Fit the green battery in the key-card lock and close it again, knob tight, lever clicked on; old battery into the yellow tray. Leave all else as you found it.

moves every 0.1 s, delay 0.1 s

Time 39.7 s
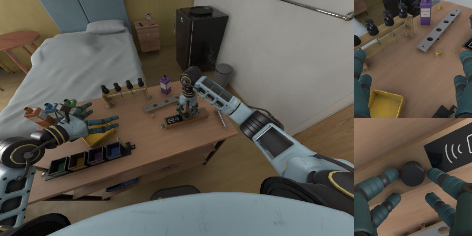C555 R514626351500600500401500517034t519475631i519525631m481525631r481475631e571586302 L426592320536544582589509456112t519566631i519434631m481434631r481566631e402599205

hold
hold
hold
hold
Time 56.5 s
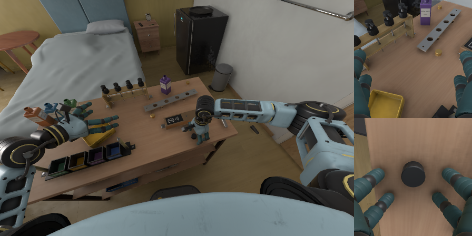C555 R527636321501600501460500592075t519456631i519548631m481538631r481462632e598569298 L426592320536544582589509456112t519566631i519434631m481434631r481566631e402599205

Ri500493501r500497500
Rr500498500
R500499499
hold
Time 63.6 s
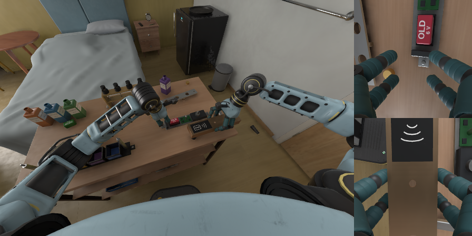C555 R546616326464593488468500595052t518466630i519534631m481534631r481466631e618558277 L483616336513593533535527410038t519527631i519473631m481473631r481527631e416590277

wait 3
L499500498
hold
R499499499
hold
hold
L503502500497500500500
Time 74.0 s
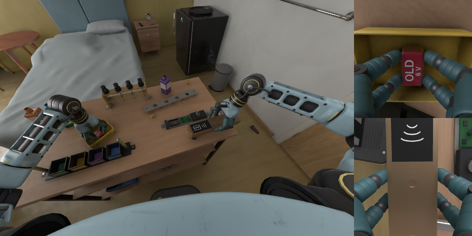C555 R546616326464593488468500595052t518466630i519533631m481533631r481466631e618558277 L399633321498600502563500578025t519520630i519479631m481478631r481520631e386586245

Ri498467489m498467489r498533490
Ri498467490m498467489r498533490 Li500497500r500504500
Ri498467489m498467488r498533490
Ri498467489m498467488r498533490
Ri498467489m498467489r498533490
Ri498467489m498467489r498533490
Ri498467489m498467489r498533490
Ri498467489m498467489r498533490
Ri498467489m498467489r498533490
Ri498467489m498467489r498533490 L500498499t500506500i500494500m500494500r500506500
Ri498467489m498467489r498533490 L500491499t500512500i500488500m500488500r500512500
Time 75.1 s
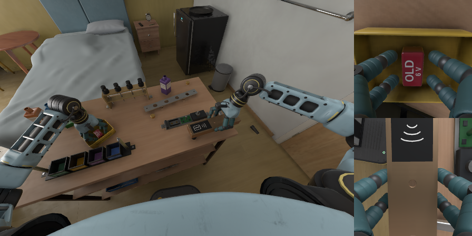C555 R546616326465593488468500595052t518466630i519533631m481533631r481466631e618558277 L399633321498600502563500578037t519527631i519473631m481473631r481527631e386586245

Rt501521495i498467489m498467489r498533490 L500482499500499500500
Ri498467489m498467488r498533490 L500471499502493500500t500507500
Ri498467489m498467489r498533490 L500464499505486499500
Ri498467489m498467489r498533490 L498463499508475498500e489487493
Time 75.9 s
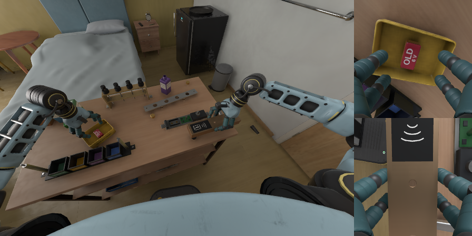C555 R546615326464593488468500595052t519466630i519534631m481533631r481466631e618558277 L398618321497599511535490593061t519539631i519461631m481461631r481539631e382581242

Ri498467489m498467489r498533490 L474493503515455497500e498501482
Ri499467489m499467489r498533490 L470496504514455497500e501505484
Ri499467489m499467489r499533490 L468498505514455497500
Ri499467489m499467489r499533490 L467499505513455496500
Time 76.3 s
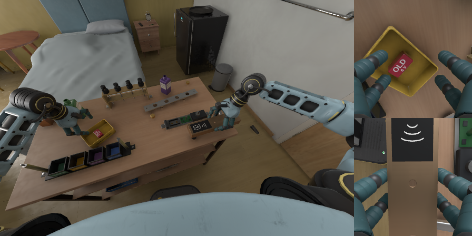C555 R546615326464593488468500595052t519466630i519534631m481533631r481466631e618558277 L391615323492597524489475596061t519539631i519461631m481461631r481539631e381580237

Ri499467489m499467489r499533490 L468500505513455495500
Ri499467489m499467489r499533490 L468499505512455494500
Ri499467489m499467489r499533490 L468500505511454493500
Ri499467489m499467489r499533490 L468499506510454491500
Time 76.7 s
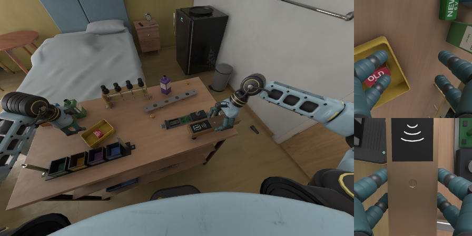C555 R546616326465593488468500595052t519466630i519534631m481533631r481466631e618558277 L381615325484594531446465576061t519539631i519461631m481461631r481539631e382583234

Ri499467489m499467489r499533490 L468499506509455490500
Ri499467489m499467489r499533490 L469500506508455489500e511513517
Ri499467489m499467489r499533490 L469500506508455488500
L471502506507455487500e507506518
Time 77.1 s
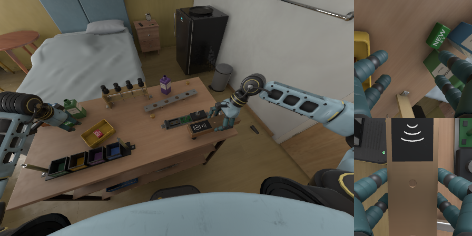C555 R546616326465593488468500595052t519466630i519534631m481533631r481466631e618558277 L370615327478592531414467538061t519539631i519461631m481461631r481539631e385586237

L473503505508456487500e504501516
L476506504507456486500e503499515
L479509503508456486500e501497511
L483512502507458487500e502499510
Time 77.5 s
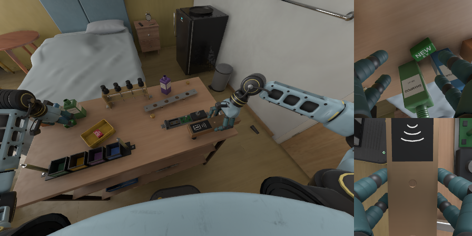C555 R546615326465593488468500595052t519466630i519534631m481533631r481466631e618558277 L362616329478593528403479492061t519539631i519461631m481461631r481539631e387588242

L488513502507462489500
L493513501505470491500
L497510500504478493500
L499507499502487496500
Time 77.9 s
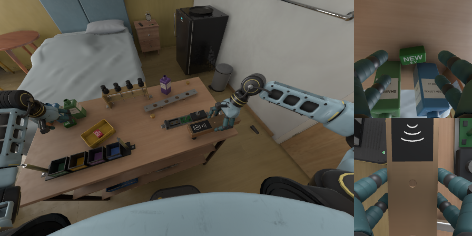C555 R546615326465593488468500595052t519466630i519534631m481533631r481466631e618558277 L357620330479594525413493451061t519539631i519461631m481461631r481539631e388588244

L499503499501493498500
L500501499
hold
hold
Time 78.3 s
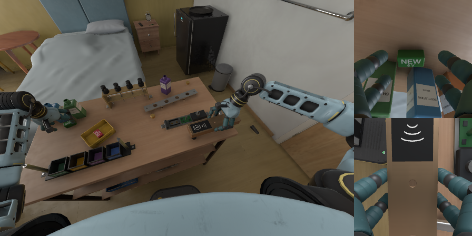C555 R546615326465593488468500595052t519466630i519534631m481533631r481466631e618558277 L357622330480595524419497442061t519539631i519461631m481461631r481539631e389589245

hold
L500503500498500498500
L499506501496500496500
L498512504493500493500e501491520
L497517506491500491500e500486526
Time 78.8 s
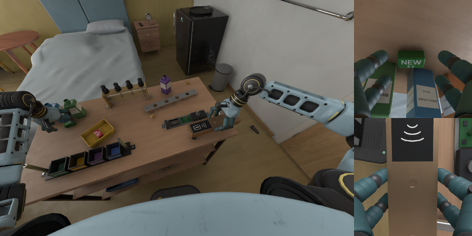C555 R546615326465593488468500595052t519466630i519534631m481533631r481466631e618558277 L357623330481596523419498441061t519539631i519461631m481461631r481539631e389589247

L496521506491500491500e502487527
L496523506492500493500e504489526
L496522505495500495500
L497520505
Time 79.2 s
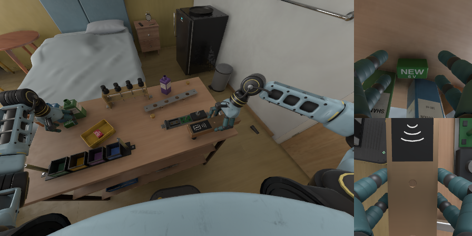C555 R546616326465593488468500595052t519466630i519534631m481533631r481466631e618558277 L356629332490599514419500441061t519539631i519461631m481461631r481539631e389585254

L498514503
hold
hold
hold
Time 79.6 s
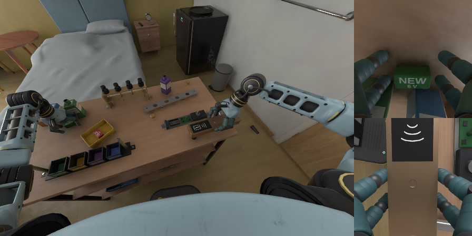C555 R546616326465593488468500595052t519466630i519534631m481533631r481466631e618558277 L355634333492599511419500441061t519539631i519461631m481461631r481539631e391584257

hold
Lm500507500r500493500
Lm500514501r500486501
Lr500486501
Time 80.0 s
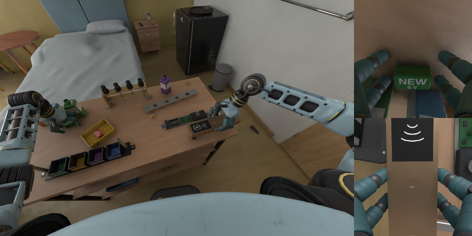C555 R546616326465593488468500595052t519466630i519534631m481533631r481466631e618558277 L355635334492599511419500441061t519539631i519461631m481464631r481536631e391585257

Lm500513501r500487501
Lm500514500r500486500
Lm500515499r500484499
hold
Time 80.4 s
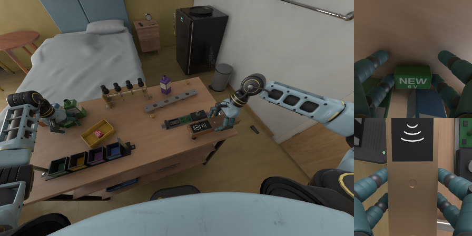C555 R546616326464593488468500595052t519466630i519534631m481533631r481466631e618558277 L355634334492599512419500441061t519539631i519461631m481469634r481531634e391585257

R500499499
Lm500515498
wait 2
L501495498
L502489497
L505480495
L508473492
L509473491
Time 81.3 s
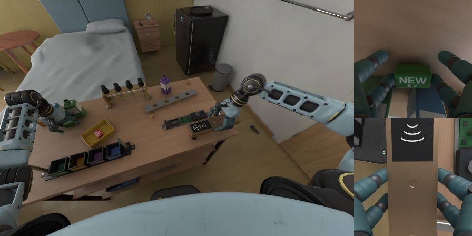C555 R546616326465593488468500595052t519466630i519534631m481533631r481466631e619558277 L356632333492599511419500442061t519539631i519461631m481469634r481531634e390584256

L508477492
L506486494
L503492496
hold
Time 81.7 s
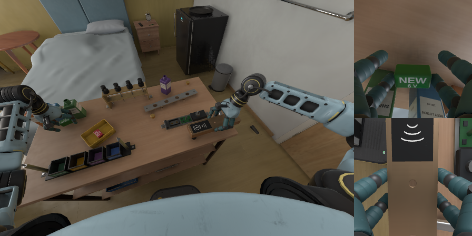C555 R546615326465593488468500595052t519466630i519534631m481533631r481466631e618558277 L358625331492599512419500441061t519539631i519461631m481469634r481531634e388584254

hold
hold
L503494499500505501500
L506488500500511503500
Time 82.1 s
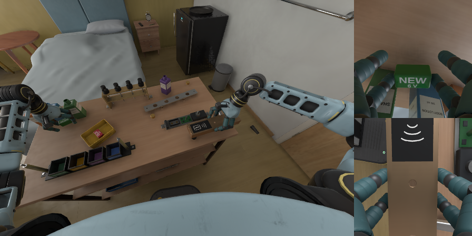C555 R546615326465593488468500595052t519466630i519534631m481533631r481466631e619558277 L358624331492599511419500442061t519539631i519461631m481469634r481531634e388584253

L517484501501520506500
L529483502502529508500
L544486503502536509500
L556491504502541510500e500508487
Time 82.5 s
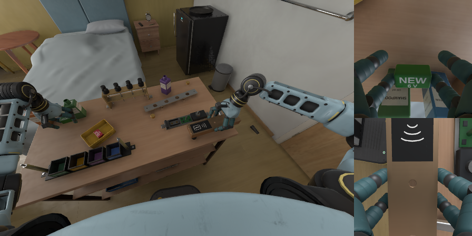C555 R546615326465593488468500595052t519466630i519534631m481533631r481466631e619558277 L363620331489598514409495460061t519539631i519461631m481469634r481531634e387584251

L564495504502544510500e502509489
L569498505502546511500e503509491
L570499505503547510500e503507495
L571500505503547510500
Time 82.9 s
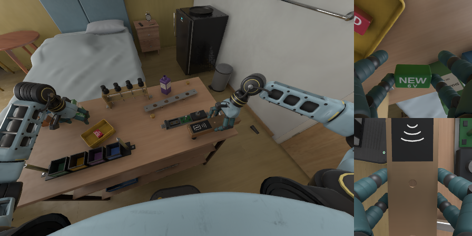C555 R546615326465593488468500595052t519466630i519534631m481533631r481466631e618558277 L382618333486596522401484504061t519539631i519461631m481469634r481531634e387586248

L571500505502547510500
L571500505502547510500
L571500505501547509500
L571500506500547508500
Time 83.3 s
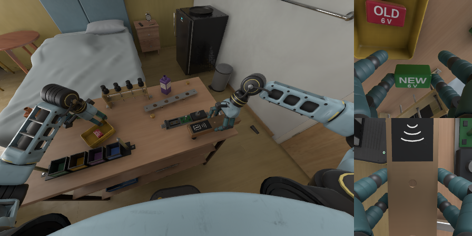C555 R546615326465593488468500595052t519466630i519534631m481533631r481466631e618558277 L403618336488594531417473549061t519539631i519461631m481469634r481531634e388587248

L571499506499547507500
L571499506498547506500
L571499506497547506500
L570499507496547505500
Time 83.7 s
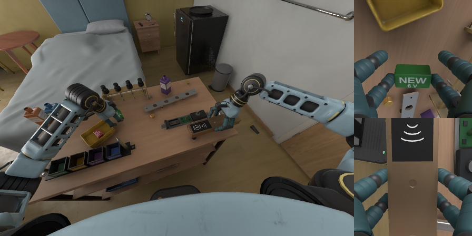C555 R546615326465593488468500595052t519466630i519534631m481533631r481466631e618558277 L425618338496594533453469583061t519539631i519461631m481469634r481531634e391588254

L569499507494547505500
L569499507493547504500
L569499507492547504500e537497542
L569499507491547503500
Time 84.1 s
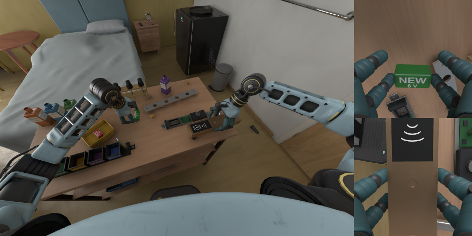C555 R546615326465593488468500595052t519466630i519534631m481533631r481466631e618558277 L446618340506596526500474596061t519539631i519461631m481469634r481531634e399588265

L569498507490546503500
L569498507490546503500
L568498507490546503500
L568499507490546503500
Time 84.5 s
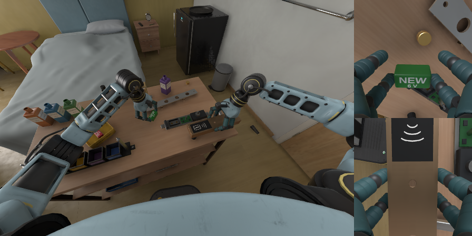C555 R546615326465593488468500595052t519466630i519534631m481533631r481466631e618558277 L468618342512599511547485587061t519539631i519461631m481469634r481531634e412586278

L566500506490545503500
L562502506490544503500
L550507504492539503500
L536513503493533502500
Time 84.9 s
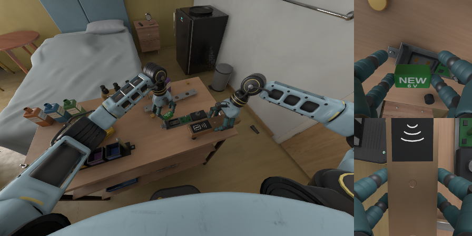C555 R546615326465593488468500595052t519466630i519534631m481533631r481466631e618558277 L488619344509599493582496557061t519539631i519461631m481469634r481531634e430578289

L520519501496522501500
L509522500498514501500
L502522499
Rt499521495i501467489m501467488r501533490 L500520499500503500500
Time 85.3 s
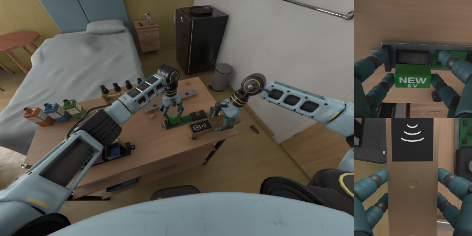C555 R546615326464593488468500595052t519466630i519534631m481533631r481466631e618558277 L494625345505599486594500535061t519539631i519461631m481469634r481531634e443573292

L499514499
hold
hold
hold
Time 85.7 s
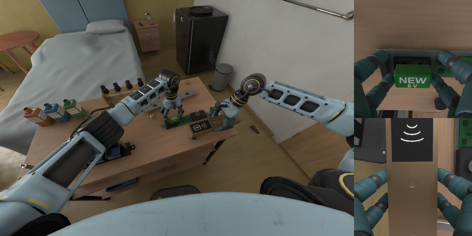C555 R546615326464593488468500595052t518466630i519533631m481533631r481466631e618558277 L495629345504599486594500533061t519539631i519461631m481469634r481531634e445574292

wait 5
L498499498
hold
hold
hold
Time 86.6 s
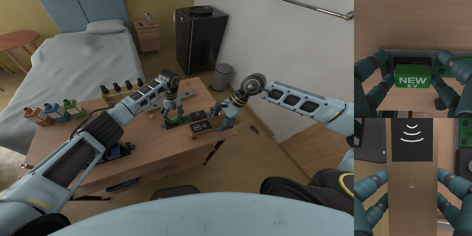C555 R546615326464593488468500595052t518466630i519533631m481533631r481466631e618558277 L494629345504599486594500533061t519539631i519461631m481469634r481531634e445574292

hold
L499501499
L499503498
L499506498
L499507498
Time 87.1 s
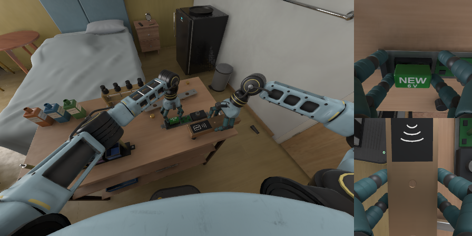C555 R546615326464593488468500595052t518466630i519533631m481533631r481466631e618558277 L494630345504599486594500533061t519539631i519461631m481469634r481531634e445574292

L499508499
L499508499
L499508499
hold
